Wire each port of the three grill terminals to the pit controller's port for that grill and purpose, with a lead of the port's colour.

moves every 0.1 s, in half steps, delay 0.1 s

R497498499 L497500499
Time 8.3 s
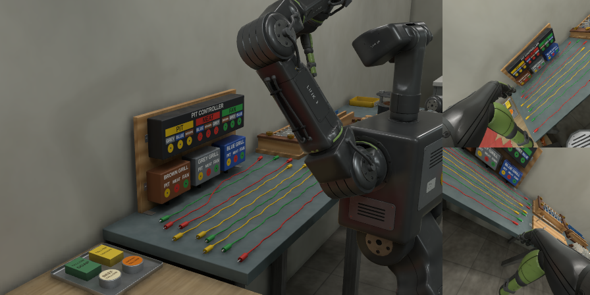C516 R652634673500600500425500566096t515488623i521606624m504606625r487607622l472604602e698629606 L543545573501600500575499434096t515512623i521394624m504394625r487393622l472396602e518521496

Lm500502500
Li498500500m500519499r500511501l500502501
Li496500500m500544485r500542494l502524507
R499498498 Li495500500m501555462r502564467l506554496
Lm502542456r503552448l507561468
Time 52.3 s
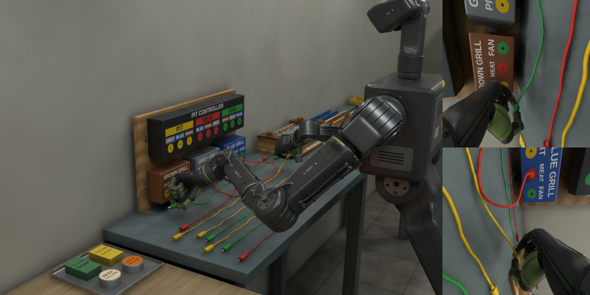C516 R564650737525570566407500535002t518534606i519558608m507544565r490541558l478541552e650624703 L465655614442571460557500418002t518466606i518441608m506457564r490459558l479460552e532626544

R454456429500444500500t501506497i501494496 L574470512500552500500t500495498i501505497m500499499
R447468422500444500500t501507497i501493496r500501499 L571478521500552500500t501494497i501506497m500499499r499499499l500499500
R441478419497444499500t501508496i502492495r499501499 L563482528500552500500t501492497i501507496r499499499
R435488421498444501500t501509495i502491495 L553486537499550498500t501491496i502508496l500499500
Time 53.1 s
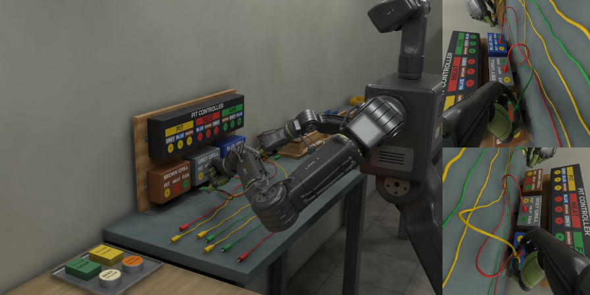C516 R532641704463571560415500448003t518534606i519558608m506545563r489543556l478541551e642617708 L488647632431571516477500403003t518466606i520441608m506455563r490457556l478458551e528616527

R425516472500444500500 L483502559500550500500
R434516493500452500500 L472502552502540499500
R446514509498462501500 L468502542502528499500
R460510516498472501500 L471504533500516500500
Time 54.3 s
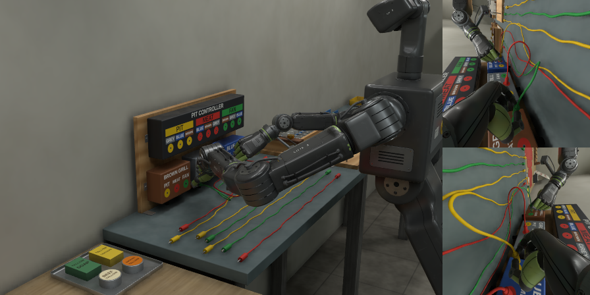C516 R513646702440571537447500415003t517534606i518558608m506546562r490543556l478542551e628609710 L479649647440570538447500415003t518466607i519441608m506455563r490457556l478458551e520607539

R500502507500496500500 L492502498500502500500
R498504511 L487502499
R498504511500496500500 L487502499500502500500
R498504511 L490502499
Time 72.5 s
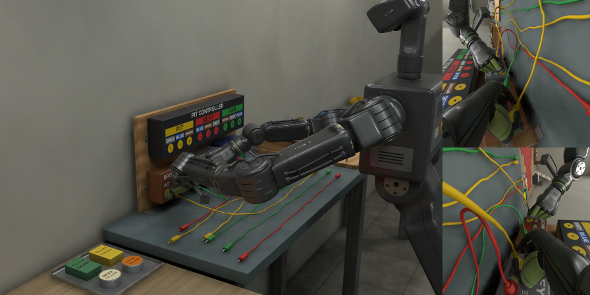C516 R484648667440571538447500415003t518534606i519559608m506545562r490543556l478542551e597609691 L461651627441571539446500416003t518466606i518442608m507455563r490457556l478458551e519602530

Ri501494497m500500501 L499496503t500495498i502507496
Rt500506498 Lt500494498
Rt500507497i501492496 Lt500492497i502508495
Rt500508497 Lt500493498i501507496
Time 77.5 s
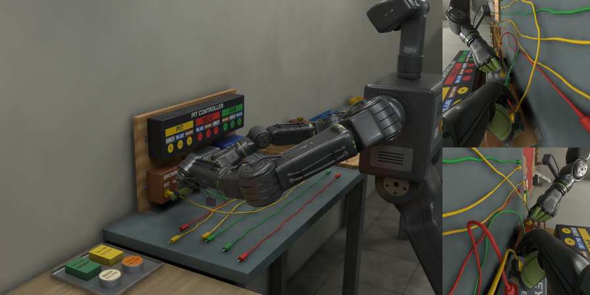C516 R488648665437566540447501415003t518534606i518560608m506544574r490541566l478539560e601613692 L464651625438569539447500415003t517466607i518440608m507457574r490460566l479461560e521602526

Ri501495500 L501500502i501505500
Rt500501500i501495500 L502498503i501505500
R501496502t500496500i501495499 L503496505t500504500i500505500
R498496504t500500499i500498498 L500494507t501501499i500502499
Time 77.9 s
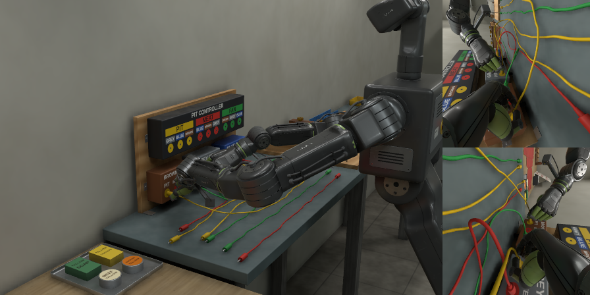C516 R487648665437566540447501415000t518536606i519555609m506544574r490541566l478539560e601612692 L464652625438569539447500415000t517464607i519446608m507457574r490460566l479461560e521602526

R494498506t500504498i500496497m500500498r500500498l501500498 L494496506t501496497i501504497m500500498r500500498l500500498
R494498509t500504498i500497498m500500497r500500497 L492496505t501495498i501503498m500500497r500500497l501500497
R490496511t500504499m500500497l501500497 L490496507m500500497
R488496515501502502500t500504499i501495498m500500497r500500497 L488496508501498502500t500496499i500504498m500500497r500500497l501499497
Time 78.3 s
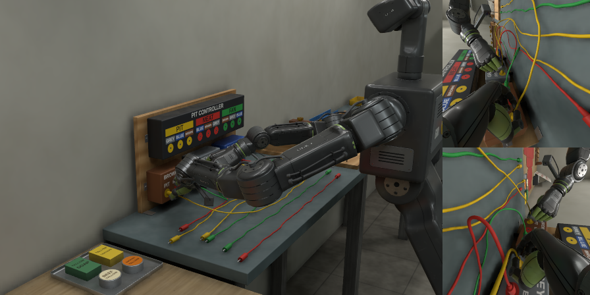C516 R486648665437567540447501415000t518536605i519554607m506544572r490541564l479539558e600612691 L463651626439569539447500415000t518464606i519447607m507457572r490460564l479461558e520603528

R485496517t500505499m500500497r500500497l501500497 L484496508t499495499i500505498m500500497r500500497
R482496521t500506498i501494498m500500497 L480496510t500495498i501506497m500500497l500500498e494496516
R481498522m500500497r500500497l500500498 L479494511t500494498m500500497r500500497l500500498
R484498520t500507498i501493497m500500497l500500498 L476494511t500493498i501507497m500500497l500500498
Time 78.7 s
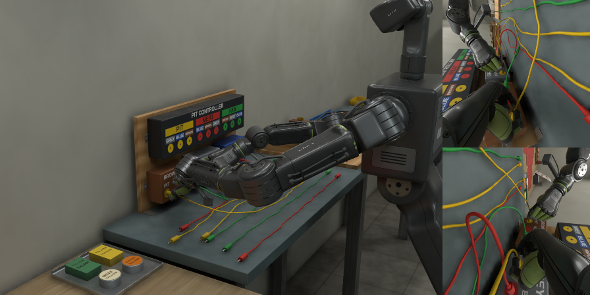C516 R485648666437566540447501415000t519536605i519553607m507544568r490540561l480539555e598611690 L462652627439569539447501415000t519464605i519447607m507457568r490460561l479460555e520603530

R485496521m500500497r500501497l500500498 L478494510t499493498m500500497r500499497l500499498
Rm500500497l500501498 Lm500500497l500499498
hold
Rm500501498r499501498 Lm500499498r499499498l500499498
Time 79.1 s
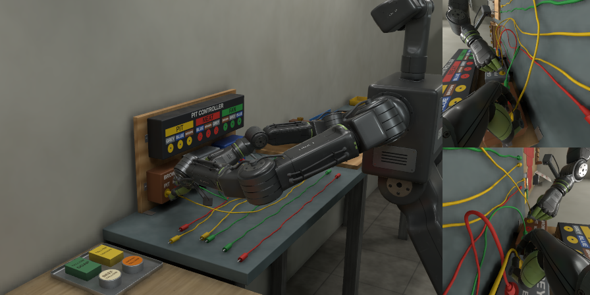C516 R485648666437566540447501415000t519536605i519553606m507544564r491541557l479540552e598611690 L462652627439569539447501415000t519464605i519447606m507457564r491459558l479459552e520603531

R492496517t499505498i501495498m500501500r499501500 L484492505t499494498i501505498m500499500r499499500l500500499
R504496509t499501500i500501500m500500504r500500503l500500503 L494492499t499498500i500499500m500500502r500500503l500500502
R514496503t499496501i499508501m500498508r500499504l500501505e513500513 L506494494t499504502i499492501m500501508r500501504l501502506
R523496495t499494502i498509501m500500507r500498508l500499506 L515494490t499506503i499490501m500500506r500501508l501502507
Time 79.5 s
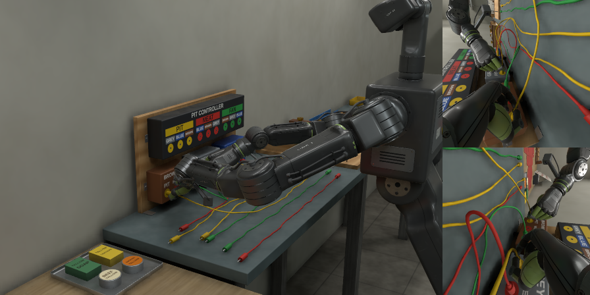C516 R486648666437566540447501415000t518537605i519555607m507544566r490542559l479540553e599611691 L462652626438568539447501415000t518464605i519445607m507456565r490459559l478459553e520602529

R532488487499504498500t499494502i498509501m500500506r500499506 L525488486500496500500t499507503i498490501m499500506
R542474480499514498500i499504500m500500504l501499503 L530480483500488500500t499504500i499496500m499500505l500500503
R551464486500526500500i500501500m500500502r500500502 L530474480503480501500t500501499
R565464501498532501500m500500501r500500501 L531474478504476500500i500501500m500500502r500500501e507484467
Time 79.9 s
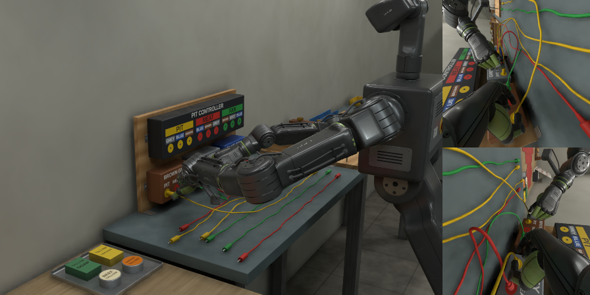C516 R492645664440567545441501420008t518530607i518564608m507543573r490540565l479539559e603614693 L466649624436568535453501412009t517470607i518436608m506457573r490460565l479461559e521599523

R574466512498536501500 L532476479504474500500e517508468
R586470523499538498500 L534476476504468500500e527530468
R599474536499538498500 L533476467504462500500e533538467
R609480547499536498500 L532478458506460501500
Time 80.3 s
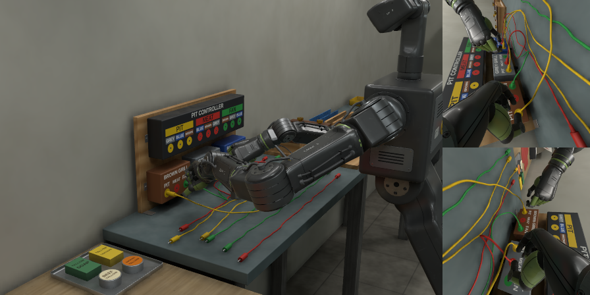C516 R513638669457567560419500442009t517530607i518564608m507544574r490540566l479539559e615622695 L473644616429568520477504403009t518470606i518436608m506457574r490460566l479461559e527602513

R610486553499536498500 L530482454506460501500
R608490556499534498500 L528486451506458501500
R606494558499532498500 L528492451506458501500
R606498560499532498500e578494528 L525496450504460500500
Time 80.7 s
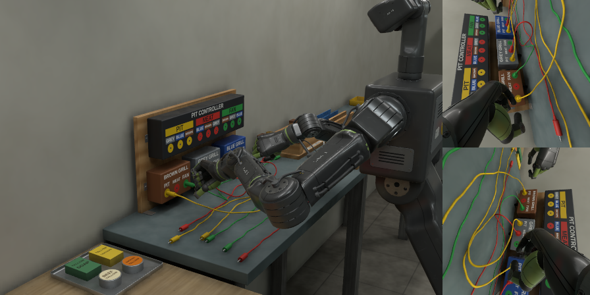C516 R537635682473568568407498464009t517530607i518564608m507544574r490540566l479539559e631624701 L479641604426567500508508401009t518470606i518436608m506457574r490460566l479461559e534608507

R605502563499532498500 L522500450504460500500
R603504564501530497500 L522504450506460501500
R603506564501530497500 L522508453506460501500
R603510564499532498500 L520512454503460501500
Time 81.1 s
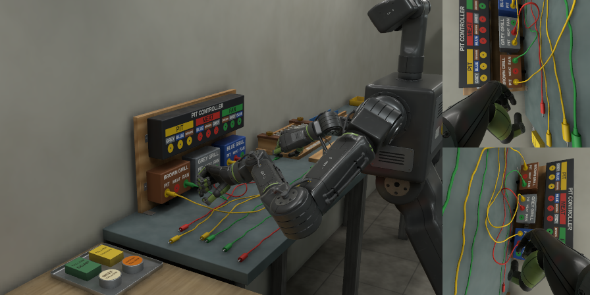C516 R561636696489568572401498487009t517530607i518564608m507544574r490540566l479539559e651620706 L484642592429567480537512408009t518470606i518436608m506457574r490460566l479461559e539613504

R602514565498534497500 L517516456503460501500
R601518564498534497500 L516518461504460500500
R599520565499536498500e581444512 L512522464504460500500
R596528564499540498500e568446509 L509528470504460500500
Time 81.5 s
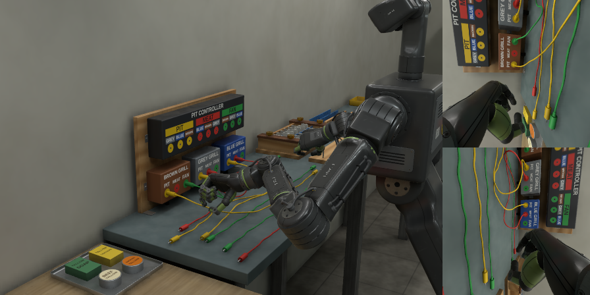C516 R583640710509570571401499513009t517530607i518564608m507544574r490540566l479539559e670610709 L488646583437568462563515424009t518470606i518436608m506457574r490460566l479461559e543620507

R592536562499546498500e555456505 L507532474504460500500
R574542552499544498500e530484495 L505534482503464501500
R548540538499540498500e508512490 L502530489503470501500
R526536519499532498500 L501526494503478501500
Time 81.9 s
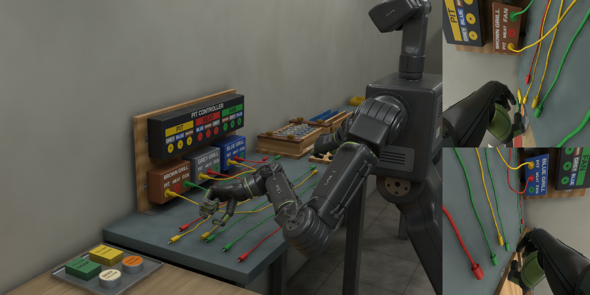C516 R599648720528570565409499540009t517530607i518564608m507544574r490540566l479539559e678604709 L489653578448569450579517441009t518470606i518436608m506457574r490460566l479461559e546626512

R510526508500522500500 L499518498503484501500
R503516501500512500500 L499510498
L501502497500498500500
hold
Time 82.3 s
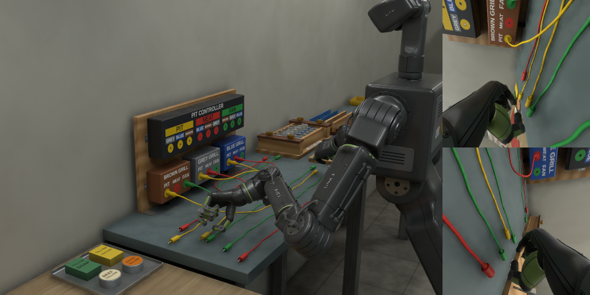C516 R602653722537571560415500553009t517530607i518564608m507544574r490540566l479539559e676610707 L489657578453570446585518450009t518470606i518436608m506457574r490460566l479461559e547631517

hold
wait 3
R498500497 L498498497
hold
hold
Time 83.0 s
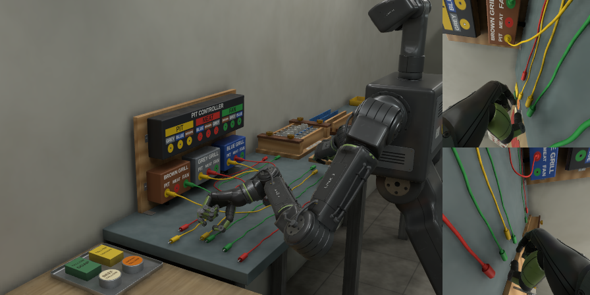C516 R601653722537571560415500553009t517530607i518564608m507544574r490540566l479539559e676611707 L489657578453570446585518450009t518470606i518436608m506457574r490460566l479461559e547630516

R502500499 L502502499
R501512502 L502512499500498500500
R501524502500498500500 L504524500
R501526502 L503526498
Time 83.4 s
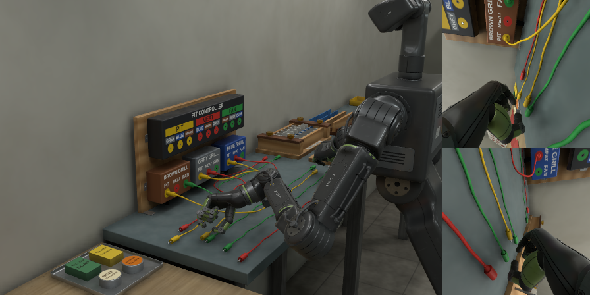C516 R601656722537571560415500553009t517530607i518564608m507544574r490540566l479539559e676612706 L489659578454570445585518451009t518470606i518436608m506457574r490460566l479461559e548631517

R502522499 L503522498
R502514499 L502516499
R502510499 L502510499
R499506498503500505500 L507508496
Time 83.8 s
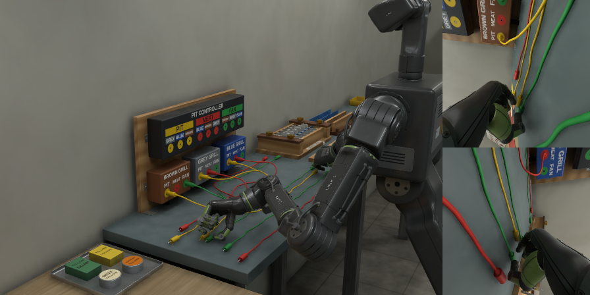C516 R601660723537571560415500552009t517530607i518564608m507544574r490540566l479539559e676613705 L489663578454570445585518451008t518470606i518436607m506457574r490460566l479461559e549632517

R497502499507500510500 L510510493
R497500499509500513500 L512510492
R499502498509500513500 L512510492498500497500
R502504496t501500499 L512510492495500492500e495496496
